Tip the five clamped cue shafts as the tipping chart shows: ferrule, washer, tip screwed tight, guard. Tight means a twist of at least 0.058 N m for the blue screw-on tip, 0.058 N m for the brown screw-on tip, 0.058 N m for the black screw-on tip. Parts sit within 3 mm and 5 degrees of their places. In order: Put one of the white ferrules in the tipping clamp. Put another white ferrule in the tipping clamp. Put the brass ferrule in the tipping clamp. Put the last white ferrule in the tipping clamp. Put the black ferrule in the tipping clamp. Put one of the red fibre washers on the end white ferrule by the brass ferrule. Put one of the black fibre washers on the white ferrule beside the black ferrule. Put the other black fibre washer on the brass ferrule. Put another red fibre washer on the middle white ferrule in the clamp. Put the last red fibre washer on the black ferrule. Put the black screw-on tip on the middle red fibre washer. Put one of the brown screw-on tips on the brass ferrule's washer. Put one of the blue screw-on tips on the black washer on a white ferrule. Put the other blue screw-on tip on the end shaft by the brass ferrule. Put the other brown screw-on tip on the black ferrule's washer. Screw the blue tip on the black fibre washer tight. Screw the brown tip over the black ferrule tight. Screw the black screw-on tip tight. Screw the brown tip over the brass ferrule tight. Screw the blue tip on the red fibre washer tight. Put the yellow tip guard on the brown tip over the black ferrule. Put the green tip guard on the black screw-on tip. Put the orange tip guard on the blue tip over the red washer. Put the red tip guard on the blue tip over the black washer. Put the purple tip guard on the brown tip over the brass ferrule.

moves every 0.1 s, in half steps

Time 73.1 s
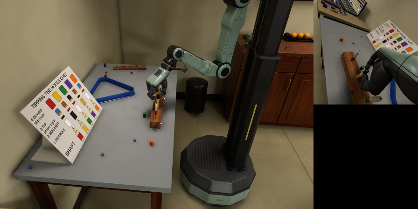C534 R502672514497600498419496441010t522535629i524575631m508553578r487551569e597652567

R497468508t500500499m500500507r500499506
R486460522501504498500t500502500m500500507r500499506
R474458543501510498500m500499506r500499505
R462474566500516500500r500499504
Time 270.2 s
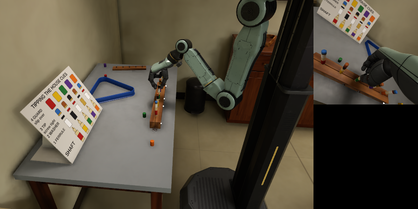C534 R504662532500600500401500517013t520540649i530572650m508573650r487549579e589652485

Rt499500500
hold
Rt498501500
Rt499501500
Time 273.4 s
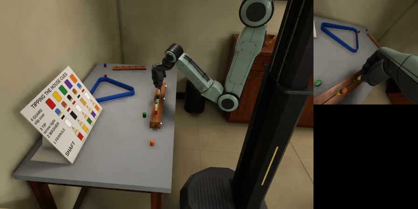C534 R503662534499600500457500590001t518541649i529557647m508567651r487551568e588652482

Rt501500500m500501500
R500500500500482500500t501501499i500502500m500501499
R500500497500452500500t501500499i500502500m500501499
R501500496500432500500t500497499i500506500m500505499r500499501
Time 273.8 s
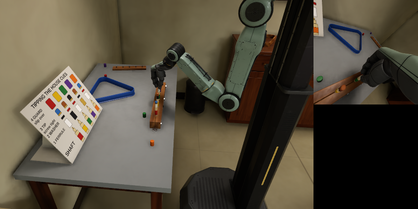C534 R503662533500600500442500581005t519539648i529558647m508568650r487551568e590652482

R502500497500426500500t501496500i501511502m500506500r500498505
R501500498500426500500i502512503m500505500r500499506
R501500498499428502500t500500501i502509503r500499507
R502500497499428502500t500502500i501505501r500499506
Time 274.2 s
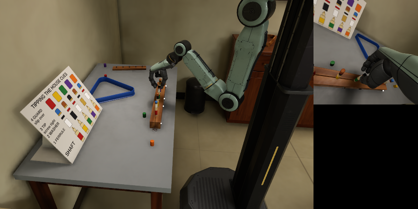C534 R503662533500600500408500538017t519536649i530571649m508574650r487550574e591652483

R501498498500450500500t500502500r500499505
Ri500502500
R500500500r500500502
hold
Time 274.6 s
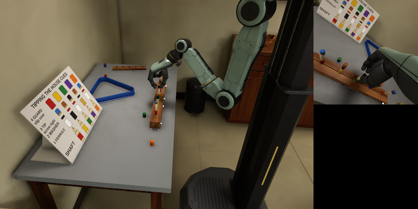C534 R504662533500600500401500517017t519538649i531574650m508574650r487549579e588652485

R500500500499500502500t500501500m500498500
Rt500504500i500496500m500495500
Rt500505500m500494500
Rt499500500i500496500m500494500
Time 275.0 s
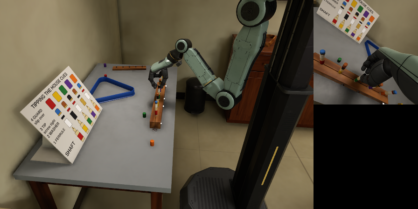C534 R504662533499600500401499517012t520539649i531571650m508570650r487549580e589652485

Rt500499500i500496500m500494500
Ri500496500m500494499
Ri500495500m500499499
Ri500495500
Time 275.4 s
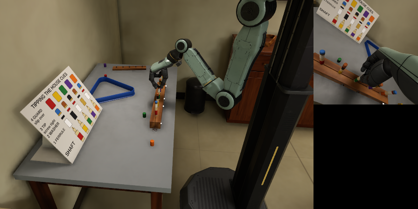C534 R503662533499600500401499517009t520538649i531566650m509566650r487549580e589652485

Ri500495500
Rt500509498i499498499m499495498r500500499
Rt501518494i498496497m499490496r500500496
Rt501517495
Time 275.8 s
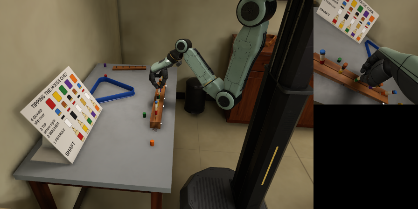C534 R504662533499600500401500517003t520541648i530561649m508566650r487549578e589652485

R500500500t501514496m500492497r500500496
R500500500500510500500t501515496i500499500m499490496r500500497
R497500500500524500500t501517494i500498499m499489494r500500497
R497500500500544500500t500518494m499488494r500501497
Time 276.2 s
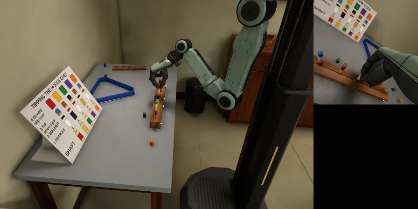C534 R504662533500600499403500525001t521542648i529559647m508566650r487549573e590652484

R496500502500562500500t501520492i500497498m499487493r500501497
R496502502500570500500t501521492m498486493r500501497
R496502502501572498500t502522492i499497499m498485493r500501497
R498502503501574498500r500501497
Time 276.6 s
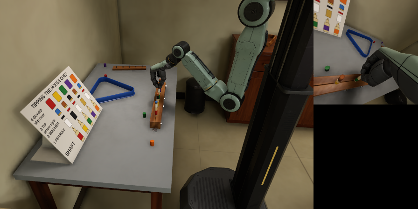C534 R503662533500600499427500569000t519543648i529557646m508566650r487550569e591652482

R498500506502572501500
R498500503502548501500
R499502502501520498500
hold
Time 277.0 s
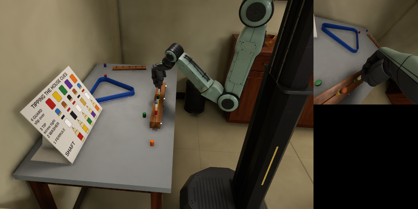C534 R503661533499600500456500590000t518543648i528556646m509567651r487551568e588652483

hold
R499504502t503518494m498486493r500501500
R499506502t501507498i500499500m499494497
Rt500499500i500501500m500501500r500499500
Rr500499500
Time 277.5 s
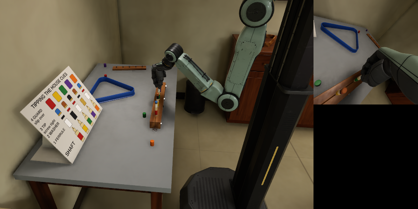C534 R503662534500600500456500590001t518541648i528556646m509568651r487551568e588652483

Ri500502500m500501500
Rt500500499m500501500
Rt500499500i500504501m500502500
R500500500t500498500i500505501m500503500
R500486503
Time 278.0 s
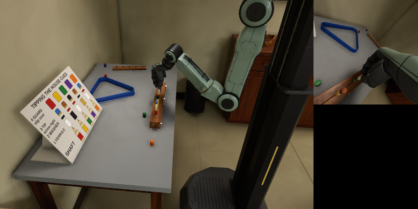C534 R503662534500600500457500590006t518539648i528559646m509570651r487551568e588652483

R501470506500498500500i501503500
R504464515499490502500t501500500i501504501m500502499r500499503
R507468525500482500500t501501500i502507502m499502499r500499506
R510480537500474500500t501502500i501507503m499501499r500500508
